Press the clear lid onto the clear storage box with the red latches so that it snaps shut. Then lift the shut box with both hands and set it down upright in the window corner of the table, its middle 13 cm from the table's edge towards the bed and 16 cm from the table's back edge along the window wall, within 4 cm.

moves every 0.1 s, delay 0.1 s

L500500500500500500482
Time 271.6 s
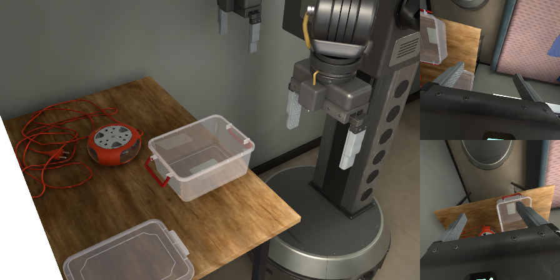C540 R516617486500600500555500417110e486530539 L544611380500600500555500417110e605532389

L494504501500505500500
L485511502500512500500
L475518504500518500500
L466524505500520500500
L461528505500520500500
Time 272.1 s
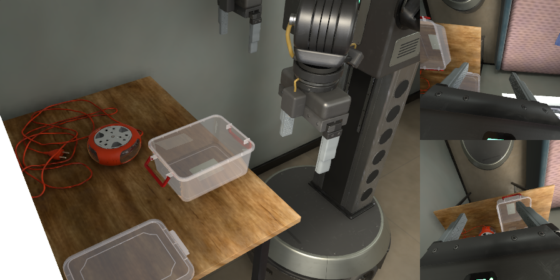C540 R516617486500600500555500417110e486530539 L537616381500600500540500408092e599534389

L460529505500520500500e459521505
L460529506500520501500e459523507
L460529506500520501500e460526508
L460528506499520501500e460527510
L460528506499520501500e459527514
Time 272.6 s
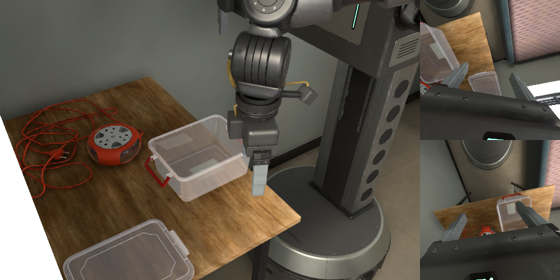C540 R516617486500600500555500417110e486530539 L517630383500600501506501400092e579544393

L460528505500520500500e460530517
L460529505500520500500
L460529506500520501500
L460529506499520501500e459536531
L464526505499520501500e461540533
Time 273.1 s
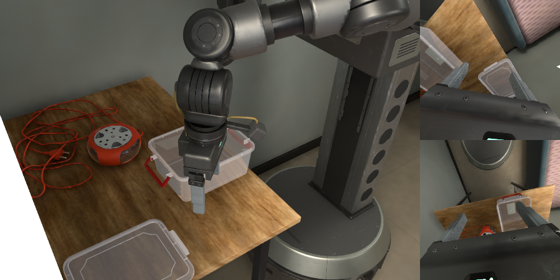C540 R516617486500600500555500417110e486530539 L497644386500600501471501404092e558559402

L470522504500519500500
L480514502500523501500
L490506501499529501500
L498500499499533501500e500498501
L500499500500535500500e499501500
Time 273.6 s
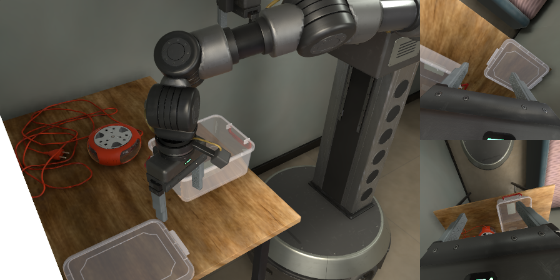C540 R516617486500600500555500417110e486530539 L486652388500600500434500425092e545572415

L500499500500535500500e500501499
L500500500500535500500
L500500500500534500500e501499498
L501499500500534500500e499503500
L500499500500535500500
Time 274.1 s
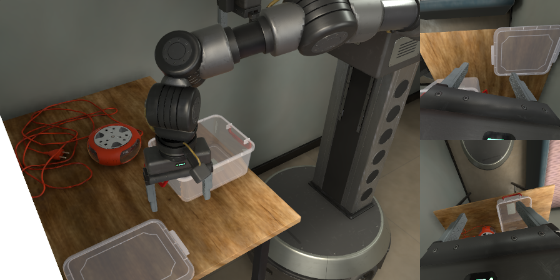C540 R516617486500600500555500417110e486530539 L486652387500600500403500476092e545571415

L500500500500535500500e500500500
L500500500500535500500e500500500
L500500500500535500500
L500500500500535500500e500499500
L500500500500535500500e500501499
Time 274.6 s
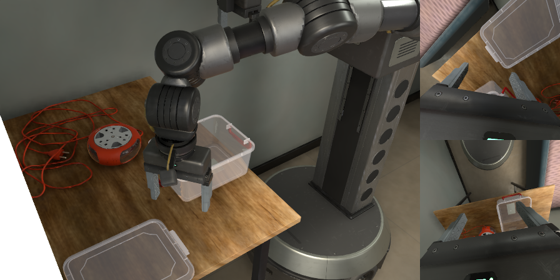C540 R516617486500600500555500417110e486530539 L486652387500600500407500536092e545572415

L500500500500535500500e500501499
L500500500500535500500e500500500
L500507500499527501500e501505497
L499519500498515503500e503513492
L499534499498507504500e506521484
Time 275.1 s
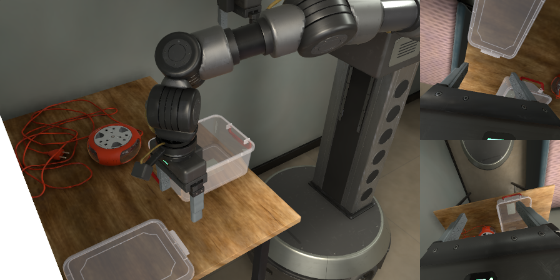C540 R516617486500600500555500417110e486530539 L486654387499600499438500579092e545572415

L499546499497505505500e509525481
L499545499496505505500
L499536499497504504500
L499521500498502503500
L500509501
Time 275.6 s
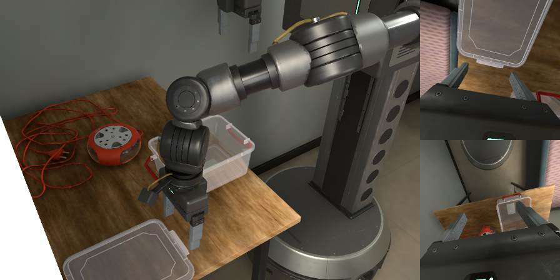C540 R516617486500600500555500417110e486530539 L485673387492600495445500584092e548583408

hold
hold
L500502500
L502511502
L503520504
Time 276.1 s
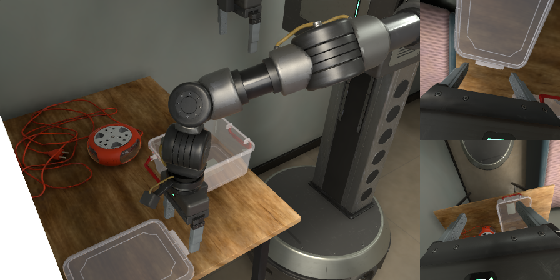C540 R516617486500600500555500417110e486530539 L485675387491599494445500584092e549584407

L503520503
L501515500
L498509498e498512504
L496506498e496513507
L496507498
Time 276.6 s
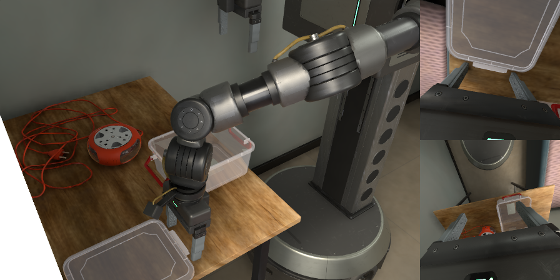C540 R516617486500600500555500417110e486530539 L486682388491599494445500584092e548590407

L497508498500500500463
hold
hold
L498509498
hold
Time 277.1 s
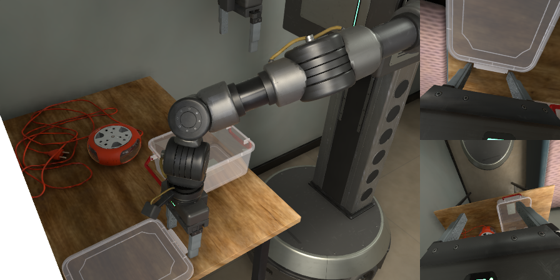C540 R516617487500600500555500417110e486530539 L485682388492600495445500584071e547592409

hold
hold
hold
R482506495502506496493 L499496500
R466512490503513491485 L499483500
R457516489503516489500 L499464499
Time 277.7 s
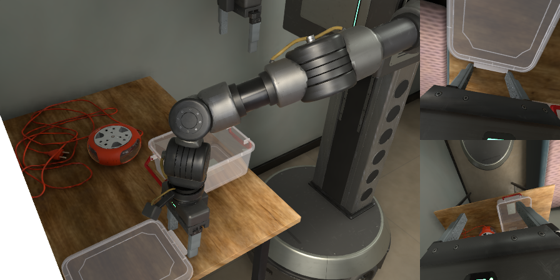C540 R514617486501600500553500415110e485531539 L486682388492599495445500584071e547592408

R459515491502516489489 L500452500
R463515491502516490500 L501443501
R465516490502516490493 L501444501
R466518488501517490500 L500455500
R468518489500516490500e490519500 L500468500
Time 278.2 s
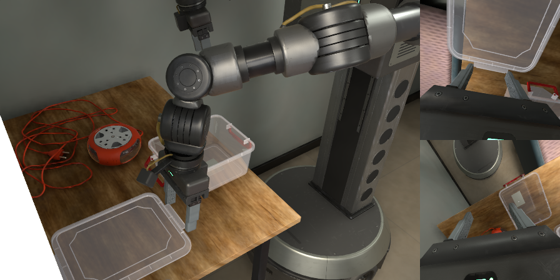C540 R495625480521598502527496404080e475544540 L485659388491599494445500584071e550576406

R480512493500510494500 L500484501
hold
L501499500
R501499500
hold
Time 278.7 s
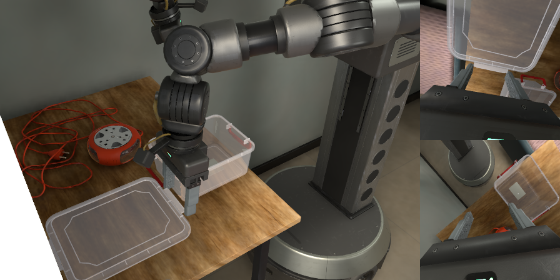C540 R486630477530595499512495401080e473549540 L485651388492600495445500584071e550570407

R493504498499503497492 L502500505
R484512493499509493500 L506500513
R476518490499514490484 L512500525
R475521489499516489500 L517501536
R476521489498516489492 L522501544
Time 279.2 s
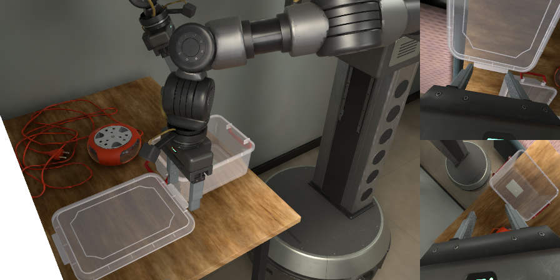C540 R480634475537593495501494400064e470555540 L488651393492599494445500584071e553569404

R478521489497516489500 L524500549e513493488
R480522489497516488492 L525500550e509490494
R482523489496516488500 L525501550e505489499
R484524489496515488492 L525502550e501490503
R486523489495514488500 L525502550e497493506
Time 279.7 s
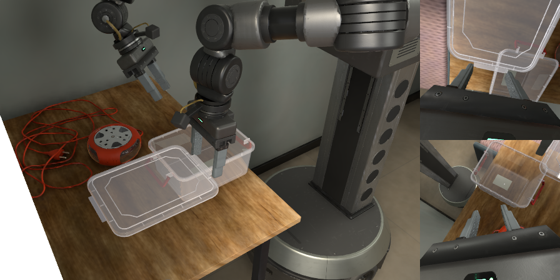C540 R470645469552583479472493404047e466571540 L499652416491599494445500584071e559564399

R489523489495514487492 L524501550500501500500e493494510
R490524489495514487500 L524501551e491488516
R492525490495514487492 L524502550e488487520
R494526490494513486500 L525502550e486491522
R497526490494513486493 L524502548e485497521
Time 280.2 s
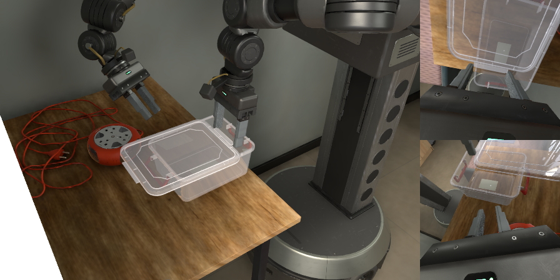C540 R464657463562567459449495414023e463589541 L511653441490599494446500584071e556559405

R499526490494512486500 L522504544e484500522
R499520493495510489500 L517507534501499499500e486503519
R499511497497505494500 L510511520501498500500
L504511508500498500500
L502506502500499500500
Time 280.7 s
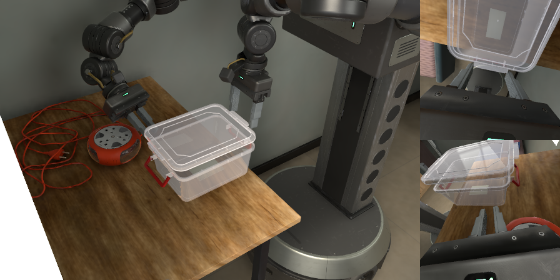C540 R463667460565550443434500425016e464606543 L520655460491599494445500583071e549560414

hold
hold
hold
L500503499
L501507498
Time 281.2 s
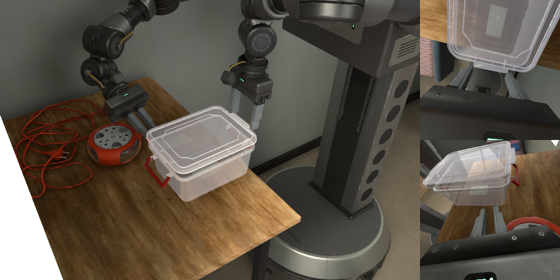C540 R463667460565550443434500425016e464606543 L520657461491599494444500583071e548561415

L501510498
L500510499
L500509500
L500507501500499500515
L500504500
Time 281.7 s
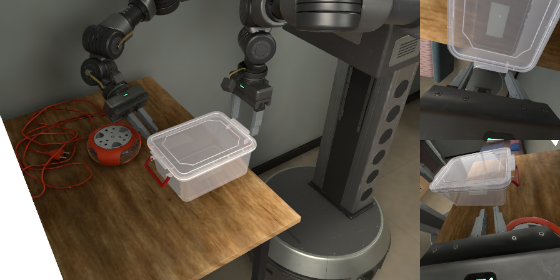C540 R463667460565550443434500425016e464606543 L521661460491599494444500583071e547564414

hold
hold
L500498500
L499487499
L496477498
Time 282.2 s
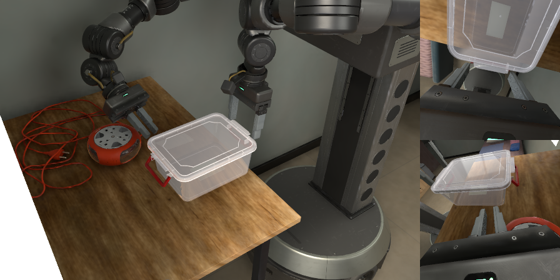C540 R463667460565550443434500425016e464606543 L521662460492599494443500582086e547565414

L488478492
L479487486
L467495477
L458499471
L456503470e497504502
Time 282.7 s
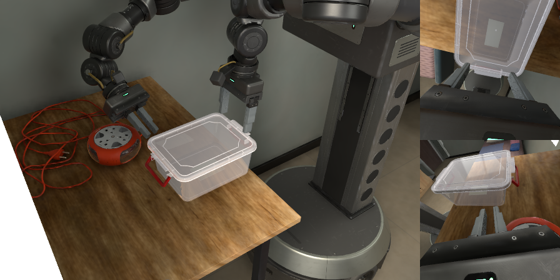C540 R463667460565550443434500425016e464606543 L513654455492599494443500582086e549561413

L459506472
L469509480
L481512487
L492513494
L497512498
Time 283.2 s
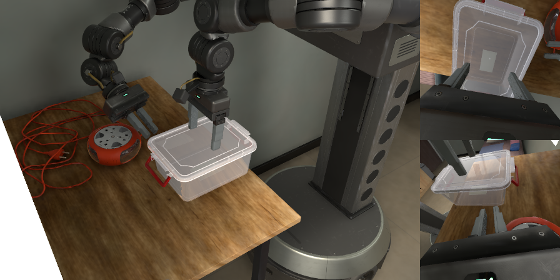C540 R463667460565550443434500425016e464606543 L495658443492600494443500582086e547564414

L500510501
L500511501
hold
R499502499
hold
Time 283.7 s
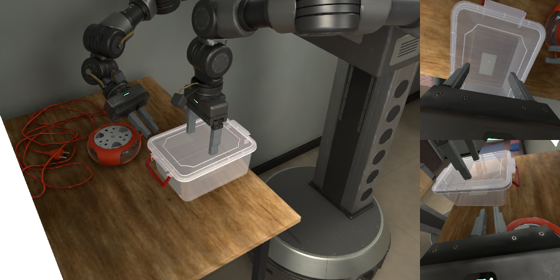C540 R463667460565550443434500425016e464605543 L495660442491599494443500582086e546566414

hold
hold
L501499501500500500506
L505489504500500500513
L516483511498500504500
L529482520495500508506
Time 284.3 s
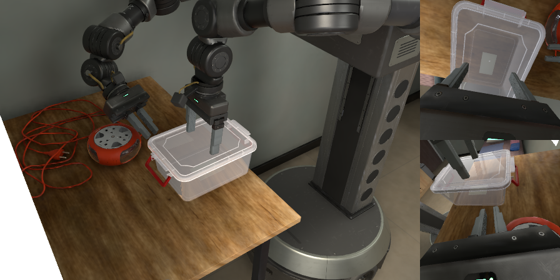C540 R463668460565550443434500425016e464606543 L495658443492599494443500582098e547565414

L541489527493500510500e505482503
L545496530492500511506e497484515
L545502531492500512500e490481532
L542507529491500512500e482481550
L530522520492500512500e475501555
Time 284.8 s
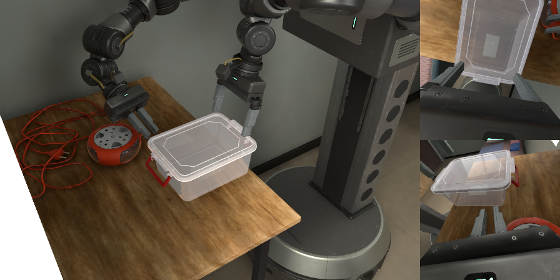C540 R463667459565550443434500425016e464606543 L514654455474595483443500582110e547556419

R500499501 L515536510493500510500
L505538503495500508500
L500529500496500505500
L500515500
L501506501499500501500
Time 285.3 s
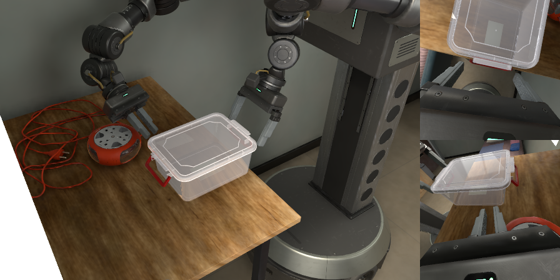C540 R463667460565550443434500425016e464606543 L521668461460587473443500582110e536565440

hold
L500500499
hold
L500494500501500499496
L501484501502500497500
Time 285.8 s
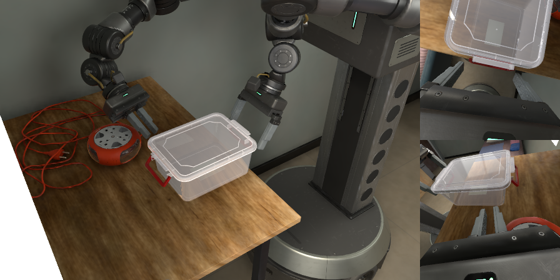C540 R463667460565550443434500425016e464606543 L521669461459587472443500582110e536566441

L500473499504500494489
L497465497506500491500
L487467490507500490485
L473479482508500489500e525488454
L462492475508500488484e519502460
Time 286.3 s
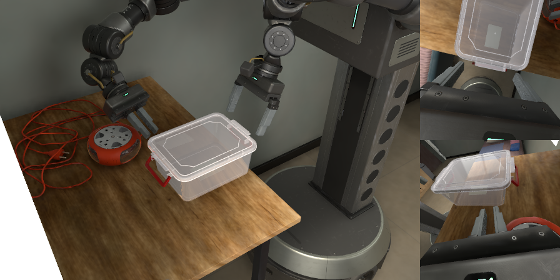C540 R463667460565550443434500425016e464606543 L520657459468592478443500582107e544555428

L456498471508500488500e512509471
L458500471508500489496e505512483
L461501473507500490500e499512493
L469504479506501493500e495512500
L480510487503500496500
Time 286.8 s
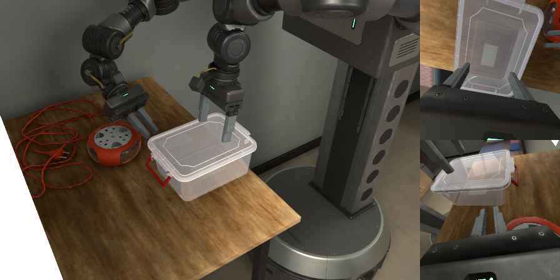C540 R463667460565550443434500425016e464606543 L500655446488599491443500582087e549558415

L491514494501500499500
L497515498
L500513500
L500511500
L500515500
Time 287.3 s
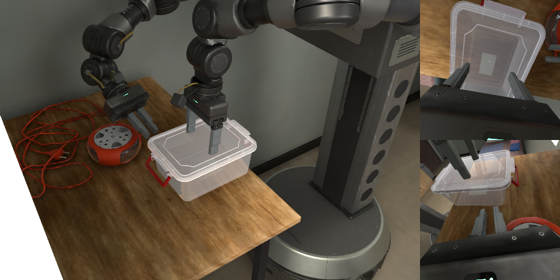C540 R463667460565550443434500425016e464606543 L495660442491599494444500583087e546563416

L500518500
L500520500
hold
hold
L500508500
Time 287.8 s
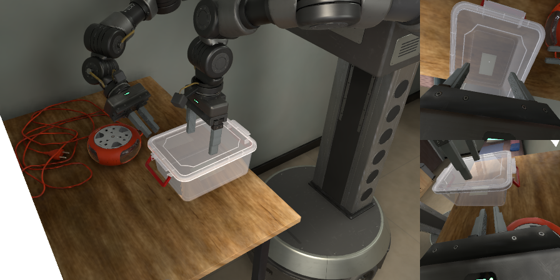C540 R464667460565550443434500425016e464606543 L495660442491599494444500583087e546564416

L502497502
L511491508501500498500
L524487516502500498500
L537489524502500497500
L544495529502500496500e506491495
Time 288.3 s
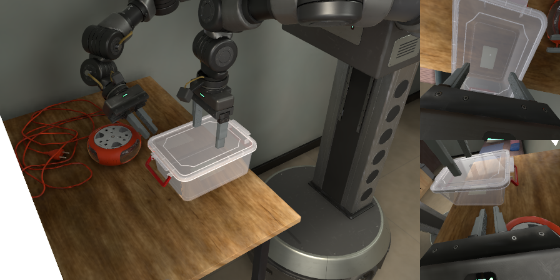C540 R463667460565550443434500425016e464606543 L500656446493600496444500583087e548561415

L544501530503500496500e503495498
L540504528503500496500
L530508520502500496500
L518512511
L507514504
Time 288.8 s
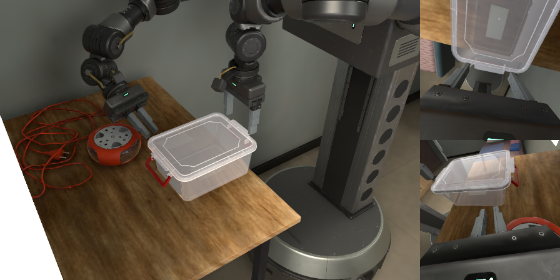C540 R463667460565550443434500425016e464606543 L519658459499600499444500583087e549560413

L502513501
L500508500
hold
hold
L500500500501500500469
hold
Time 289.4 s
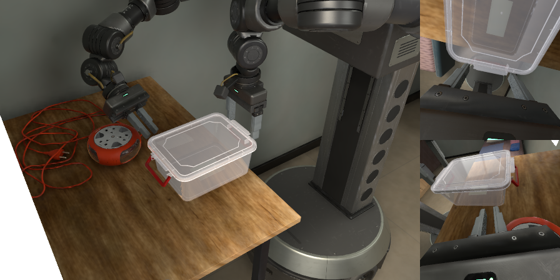C540 R463667460565550443434500425016e464606543 L520662459500600500444500583087e548564414

L500500500500500500500
hold
hold
hold
hold
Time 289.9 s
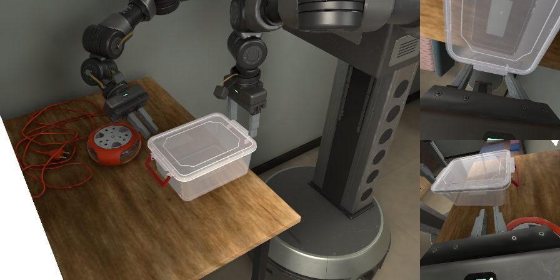C540 R463667460565550443434500425016e464606543 L520662460500600500444500583071e548564413

hold
L500497500
L500494500
hold
hold
L500499500
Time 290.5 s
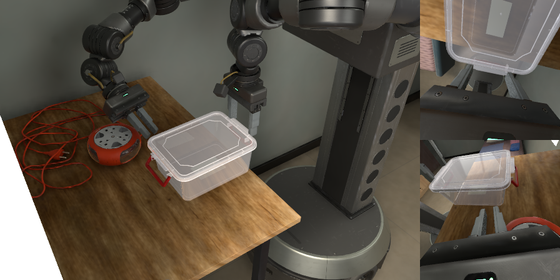C540 R463667460565550443434500425016e464606543 L520661460500600500444500583071e548563413

hold
hold
L500502500
L500505500500500500533
hold
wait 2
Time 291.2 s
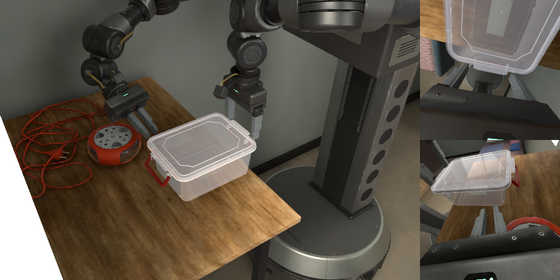C540 R463667460565550443434500425016e464606543 L520662459500600500444500583098e548564413

L501500500
hold
L501501500499500501500
L501504500496500506500
L502508501492500512503
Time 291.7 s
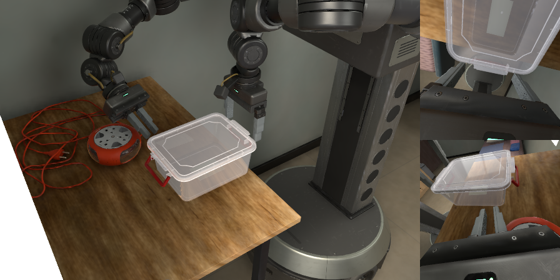C540 R463667460565550443434500425016e464606543 L520662459499600499444500583104e548564413

L502510502490500515500
L502510502489500516504
L502509501489500516500
L503509502489500517500
L503508502489500516500e480504547
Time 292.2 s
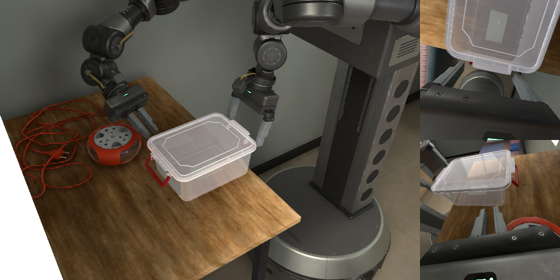C540 R463667460565550443434500425016e464606543 L521667460474595482443500582108e542565423

L503507502490501514500e482506550
L501504501494501509500e489504535
Le496503514
L500500499
hold
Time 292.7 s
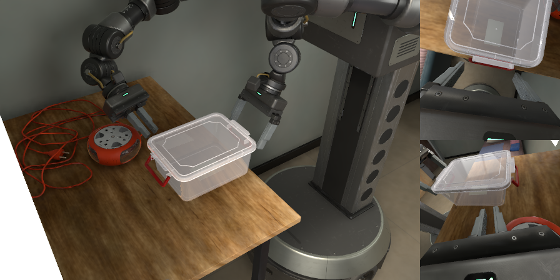C540 R463667460565550443434500425016e464605543 L521669461458587472444500583108e536567440

hold
R508500495 L497500498499500500495
R515500489 L493500496
R519501485 L492500494
R519501485 L492500494
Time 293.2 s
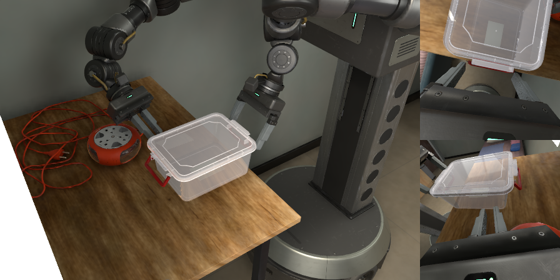C540 R467667457565550443434500425016e464606543 L520670460459587472444500583103e536567439

R515500488 L493500495
R510499491 L494499496
R506500495
R503500498 L498500499501500500497
hold
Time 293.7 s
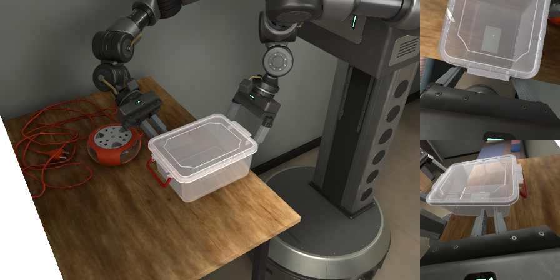C540 R472668452565550443434500425016e465608543 L517669458459587472444500583103e537567435

L500500500500500500469
hold
hold
hold
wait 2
R500495500 L500495500
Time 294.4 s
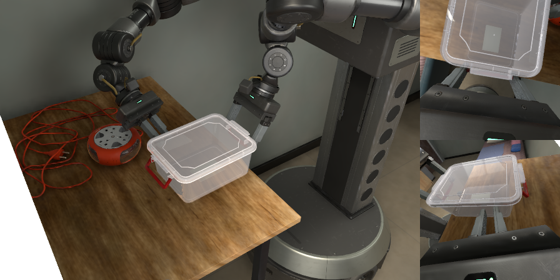C540 R473668452565550443434500425016e465609543 L517670458459587472444500583091e537567434

R500489500 L500488500
R500477500 L500477500e507474503
R501469501 L501468500e511460508
R500464501 L500465500e513458508
R501468500 L500467501
